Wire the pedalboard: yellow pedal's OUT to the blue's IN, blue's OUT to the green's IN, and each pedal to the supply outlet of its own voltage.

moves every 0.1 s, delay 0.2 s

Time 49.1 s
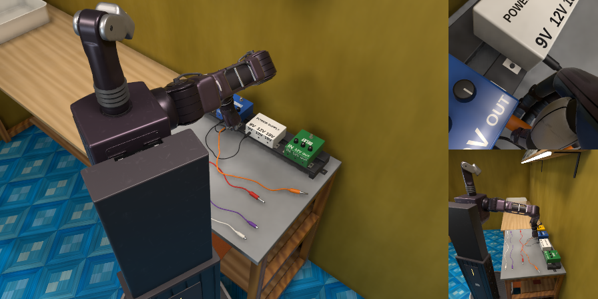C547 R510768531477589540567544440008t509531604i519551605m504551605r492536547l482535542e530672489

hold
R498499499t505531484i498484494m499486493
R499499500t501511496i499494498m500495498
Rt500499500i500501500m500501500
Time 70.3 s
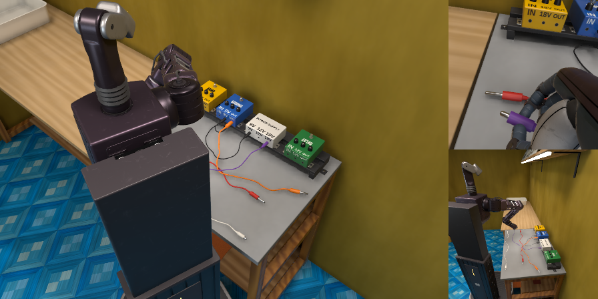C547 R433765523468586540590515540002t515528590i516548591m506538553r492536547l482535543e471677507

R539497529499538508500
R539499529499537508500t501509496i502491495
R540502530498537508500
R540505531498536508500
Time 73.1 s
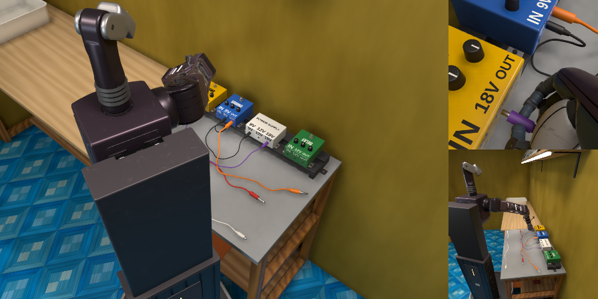C547 R475771558500585553571537440003t516528590i516548592m506538554r491536548l481535544e484685504

R500499500t501511495i502489494
R500498500t502518489i504483488m500499500r500500501l501499501
R501498501500501501500t503521487i505481486l501500500
R501498502499502501500t503523485i505479483r500501500
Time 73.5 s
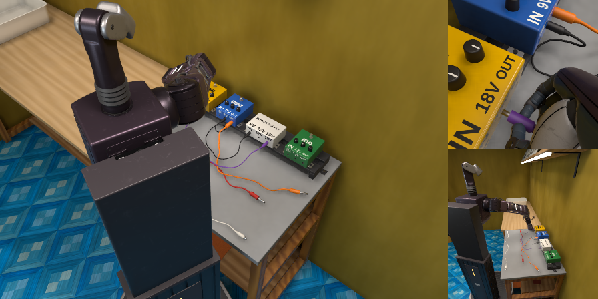C547 R475771558500585553571537440002t516529590i515547591m506538553r491536547l481535543e484685504

R502498503t503522486
R503499503500501500500m500501499
R504499504500501500500
R504499505
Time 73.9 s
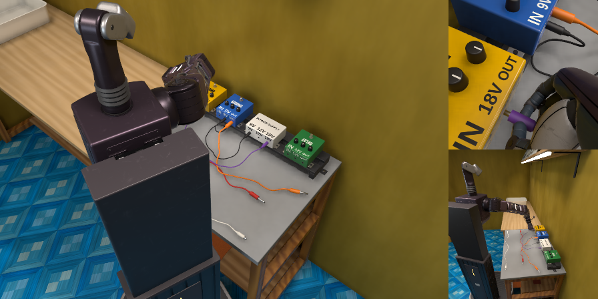C547 R476771559500586552570537439000t516530589i515548591m506537553r491536548l482535543e483685504

R504498506
R505498507
R505498507
R505498507
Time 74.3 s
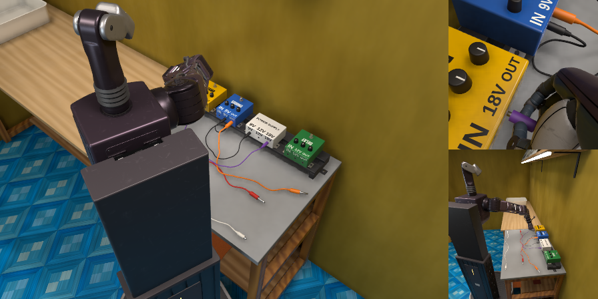C547 R476771559500586551569537438000t515530589i515548591m506538552r491536547l482535543e482686504

hold
hold
hold
R504500506
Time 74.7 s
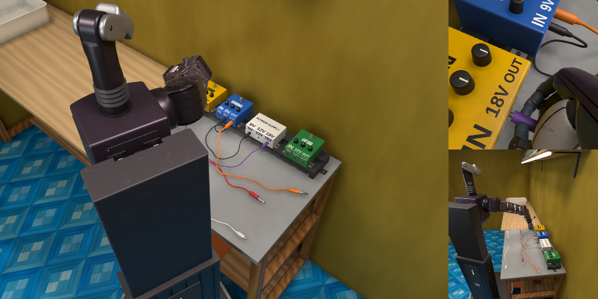C547 R476771560500586551569537438000t514531589i515548592m506538552r491536547l482535543e482687504

R504501505
R503502503
R503502503
hold
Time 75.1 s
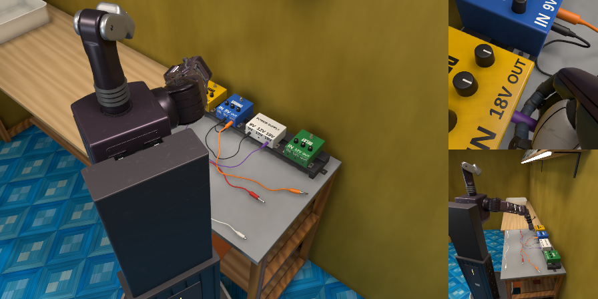C547 R477771561500586552569537438000t514531589i515548591m506538552r491536547l482535543e481687503

hold
R500501500
R498500497
R498500497
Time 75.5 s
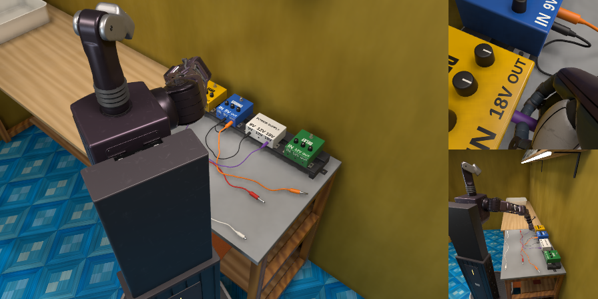C547 R477771561500585552569537438000t514531589i515548591m506538552r491536547l482535543e481688503

hold
Rt503521486i505479484r500500499
hold
Rt502517489i504482487
Rt501509495i502490494
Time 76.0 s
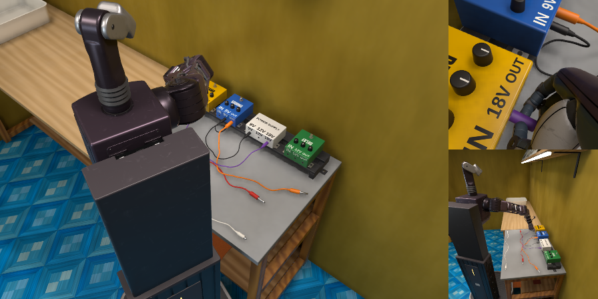C547 R477771560500585552569537438000t515531589i515548591m506538552r491536547l482535543e482687504

R499499499t501500500i500499500r500500501
Rt500498500i500502500
Rt501496501i500504500
Rt500494501i500506499m500499502r500500501l500499501
Rt500494501i499506499m500499505r500499504l501497503
Rt499498501i499504500m500500506r500500503l500499503
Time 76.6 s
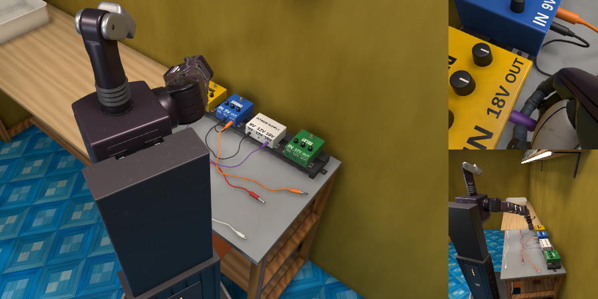C547 R477771560500586552569537438005t515527589i515551592m506538552r491536548l482535543e482687504

Ri499501500m500500505r500498505l500499503
Rm500500505r500500503
Ri500499500m500499504l500500503
R497494496501500500500r500500502
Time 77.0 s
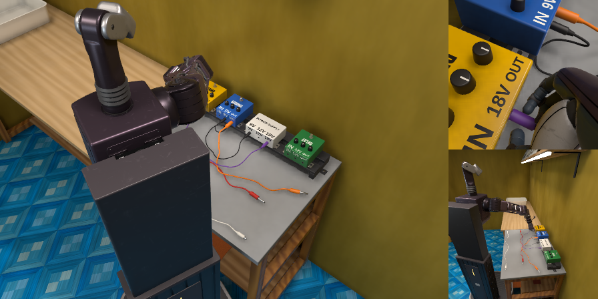C547 R477771560500586552569537438011t514524591i514556591m506537558r491535551l482533546e482687504

R494487492502499498500
R488480486504493496500
R479477479506482493500r500499501l501500501
R474479474506473492500
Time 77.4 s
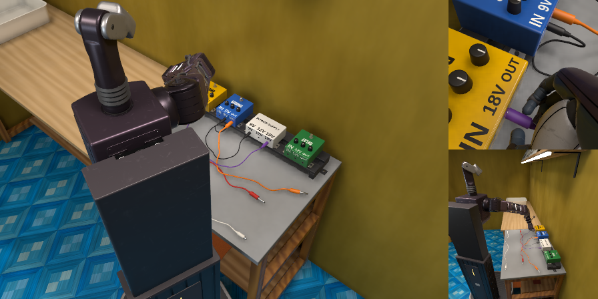C547 R475768558501585553571537440010t514524591i514555591m506536562r492535555l482533549e486682505

R473485474504467492500e504481505
R479491480501472493500l500499501
R488496490500484496500
hold
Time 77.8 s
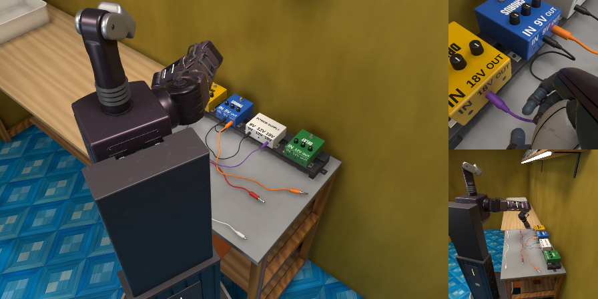C547 R465761549488581557591532474009t514524591i514555591m506536562r492534555l482533550e489673507

R499500499
hold
hold
Rt500497503i500503505m499500504
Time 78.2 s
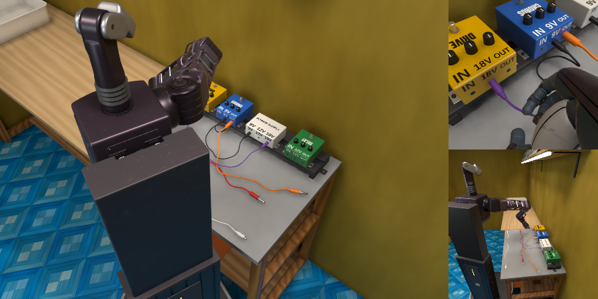C547 R463761548485581556594530481009t514524591i514555591m506536562r492534556l482532550e489673507

Rt500488511i500514513m499503519
Rt500476514i502526514m499523537
Rt501471510i505526508m500544538
R500499499t499477503i505519500m501548524
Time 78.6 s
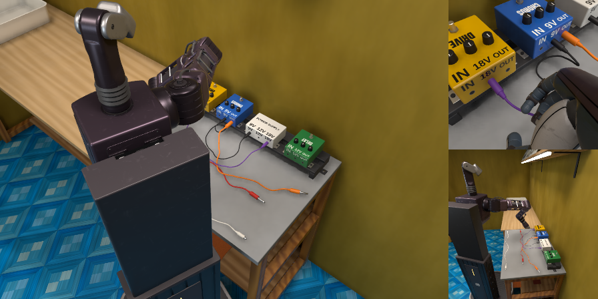C547 R463761548485582556594530481020t514518598i514564601m505536573r492534556l482532550e489673507

Rt498487499i504509498m501532507
Rm501517500
Rt499498499
hold
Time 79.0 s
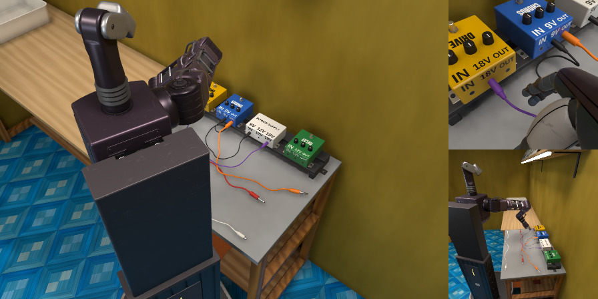C547 R463761548485582556594530481081t513491604i520589604m505586605r492534556l482532550e489673507

R498499498500498500500t500508501i500495501m500493500
R490498492498485497500t500516501i500488501m500488500
R481497485497471493500t500516501i500487501m500488500
R476498481496462491500t500513500i500489500m500488500
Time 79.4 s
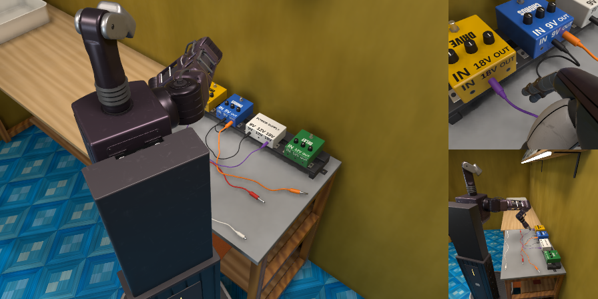C547 R462760547482582554595528488074t513497604i520584606m505583605r492534556l482532550e489673507

R475500481494461489500t500513500i500489500m500488500
R476503483493462487500t500514500i500489500m500488500
R475507484492463485500t500507500i500489500m500488500
R476513485491465483500t500504500i500489500m500490500e481507500
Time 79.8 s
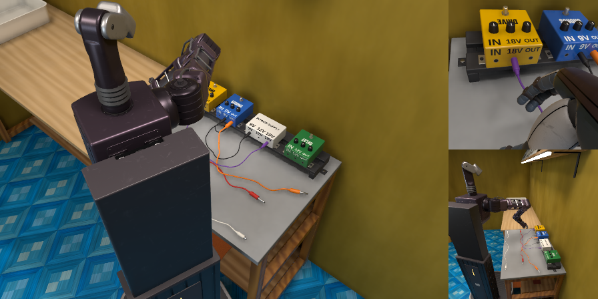C547 R453760540472588538594517531046t513512605i520571606m505570605r492534556l482532550e488671508

R477519486491468481500t500503500i500494500m500495500e473511499
R483526489493477484500i500496500m500496500e474518496
R490528494495487489500t500503499i500497499m500497499e479522494
R497519497t501515496i499491498m500491497r500500498l500501498e491517495
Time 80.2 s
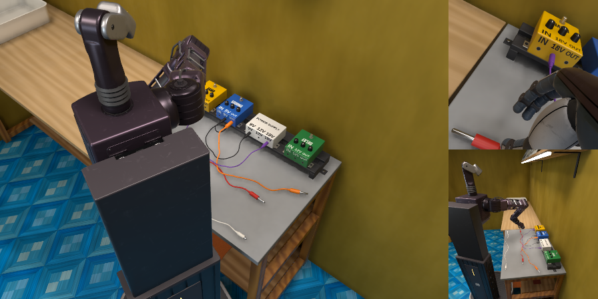C547 R444767534482597515572503570029t513518605i520559606m505560605r492534556l482532550e479673508

R500508498t500501500i500499500m500499500r500501500l500501500
Ri500502501m500502501r500500501
R500499499500500500500t499493502r500500501
R499499499
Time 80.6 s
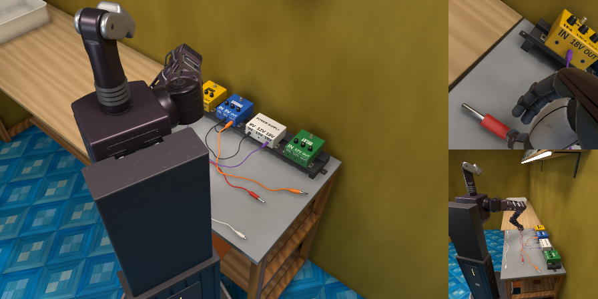C547 R443774533488599510567500574019t513524604i519556605m505556605r492534555l482533550e474679506

hold
R498502501
R495507504
R493511505e496514495
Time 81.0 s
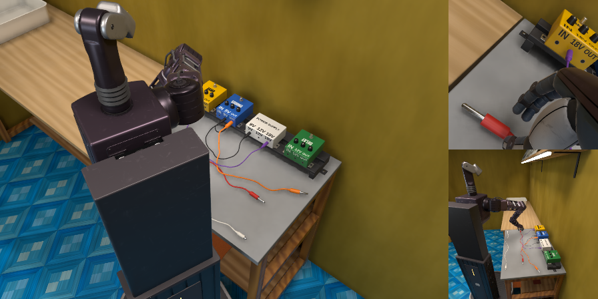C547 R443774533488599510567500574025t512521605i520558606m505558605r492534556l482533550e474679506

R494512504e498517494
R497512502e498515495
R499511500e497511496
R499508499
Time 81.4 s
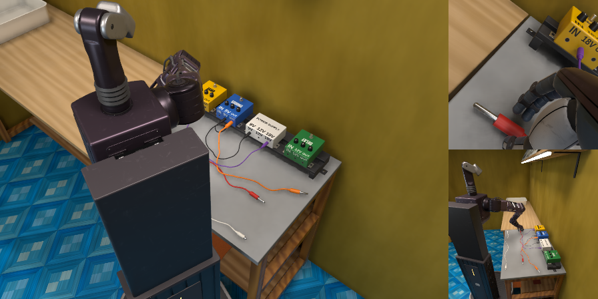C547 R441779535488599510567500574025t512521605i520558606m505558605r492534556l482533550e472684504

hold
hold
Rt500506500i500493500m500496501
hold
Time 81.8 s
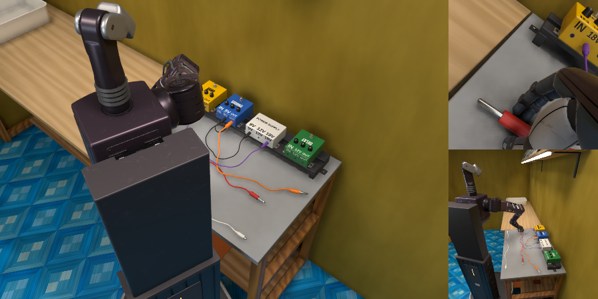C547 R440781535488599510567500574025t512521605i520558606m505558605r492534556l482533550e471686504

Rt500506500i500493500
Rt500505500i500493499m500495500
Rt500505500i500493499m500495500
Rt500500499i500498499m500495500
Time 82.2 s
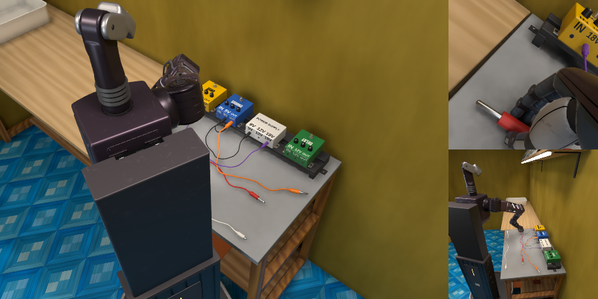C547 R441781536488599511567500574015t512526605i520551606m505555605r492534556l482533550e471686504

Rt500500499m500495500
Rm500495500
Rm500495500
Rt501509498i499496499m499498499r500500499l501500499
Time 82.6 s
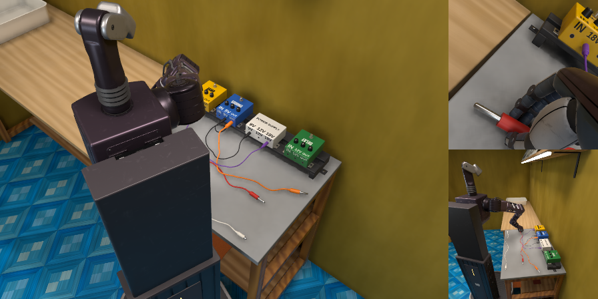C547 R441781536488599511567500574013t512525605i520550605m506550605r492534556l482533550e471686504

Rt502517495i499492498m499496498r500500497l500500498
Rt503523492i498490497m499493496l501500498
Rt502521492i498490496m500492496l501500498
Ri498489495m500491496r500500498l501500498
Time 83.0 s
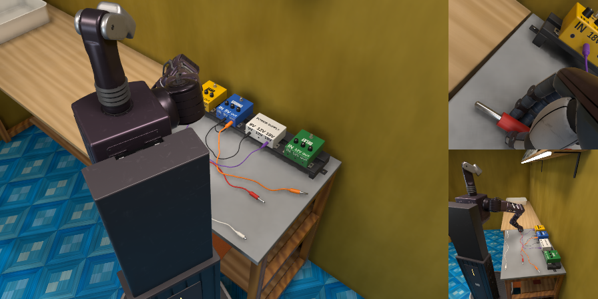C547 R440781536488599510567500574010t512527604i520549606m505550605r492534553l482533549e471686504

Rr500500498
Rr500500498l500500498
hold
Rr500500498l500500498
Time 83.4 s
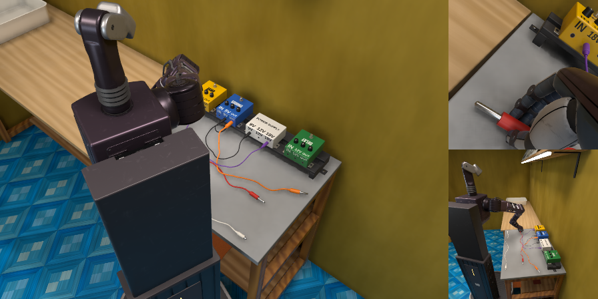C547 R440781535488599510567500574010t512527604i520549605m506550604r492534551l482533546e471686504

R500497499
R500490499501500501500
R502478500503503503500r500501498l500501498
R506466499504508508500t502517494i498491497m499492497
R512462498506516513500t502515495i498492497m499493497
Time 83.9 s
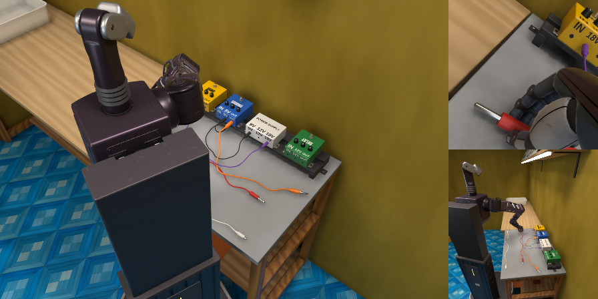C547 R440778536487599511567500574010t512527604i520549605m506550605r492534549l482534545e474683505

R518465498507525516500t502517494i498491497m499492496r500501499l500501499
R521474498507532516500t503519493i498489496m499491496
R523482499506536515500t503520493m499490496e521492500
R523489499504537513500r499501499e514492500
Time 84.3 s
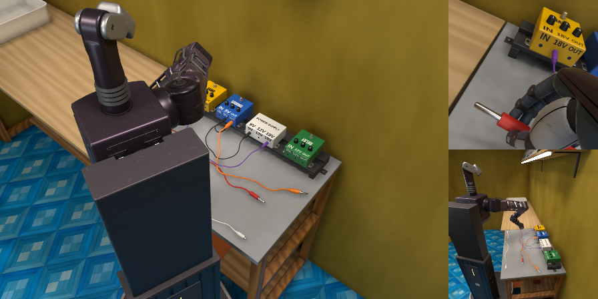C547 R446764536474593525583509555010t512527604i520549605m506550605r492535548l482535543e486676507

R523492500502538511500e509490501
R523495501500537510500e508490501
R524498501498537510500
R525500503496535511500
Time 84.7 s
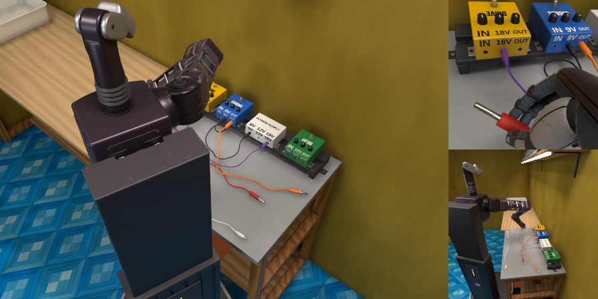C547 R454760536475588541597522514010t512527604i520549605m506550605r491536547l482535543e490674507

R524503503494533512500
R525507505492530513500t503517494i498491497m499492496
R525512506490525515500t503519493i498490496m499491495
R523515508491518514500t503520492i497489495m499490495
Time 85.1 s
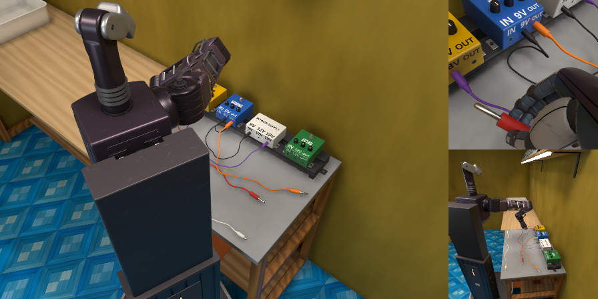C547 R466760538484587547584537460010t512527604i520549605m506550605r491536547l482535543e499673505

R517517508493510511500
R510513506496504506500i498489496
R504506502
R500501500t503517494i499490496m499492496
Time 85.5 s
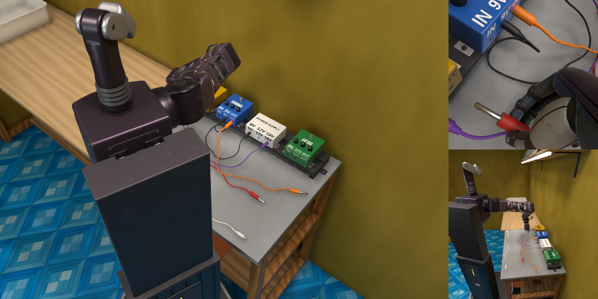C547 R473766541480589541566543439010t512527604i519549605m506550605r491536547l482535543e503676503

Rt502514496i498492497m499494497
hold
hold
hold
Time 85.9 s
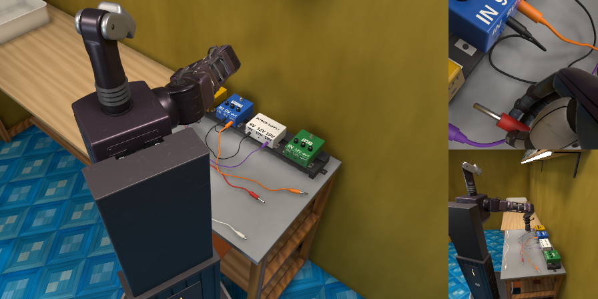C547 R474768542478589540565544438010t512527604i520548605m505550605r491536547l482535543e503677503

hold
R499499498
hold
hold
R500499499
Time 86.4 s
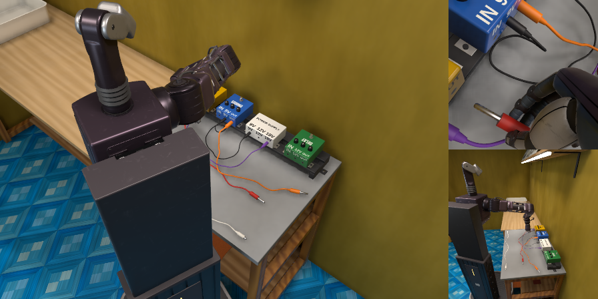C547 R474768542478589540565544438010t512527605i520548605m505550605r491536547l482535543e503677503

hold
R500499500
R504498503
R508498507
R509499509
R508499509
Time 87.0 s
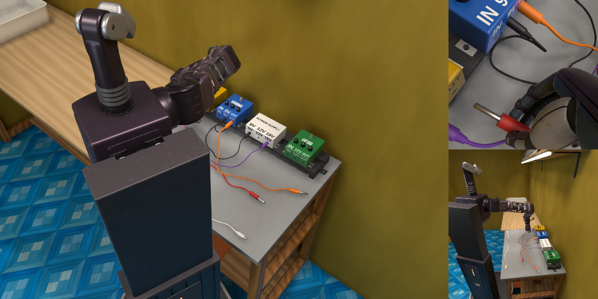C547 R475768543478589540565544438010t512527605i520548605m505550605r491536547l482535543e504677503

R507499508
R506499506
R503499503
hold
